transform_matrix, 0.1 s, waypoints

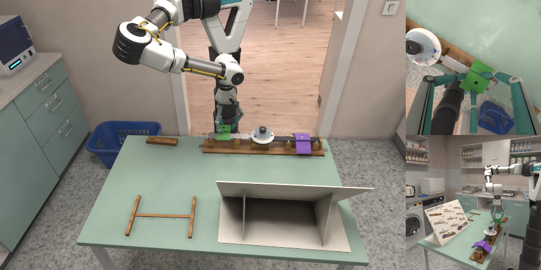R 292 -129 117, -2 -2 -100, -42 -91 2, 42, tips 0 -26 198, 25 14 199, -24 14 199. Base. Camera 1171 -495 877, -74 22 -64, 34 94 -7
matrix: 0.905 -0.424 -0.016 0.292 -0.425 -0.905 -0.019 -0.129 -0.006 0.024 -1.000 0.117; gripper: 0.042; thumb: 0.000 -0.026 0.198; index: 0.025 0.014 0.199; middle: -0.024 0.014 0.199
base: 0.000 0.000 0.000

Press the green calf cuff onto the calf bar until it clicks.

matrix: 0.898 -0.440 -0.019 0.290 -0.441 -0.897 -0.022 -0.130 -0.007 0.028 -1.000 0.099; gripper: 0.027; thumb: 0.000 -0.008 0.193; index: -0.003 0.001 0.189; middle: 0.004 0.000 0.189
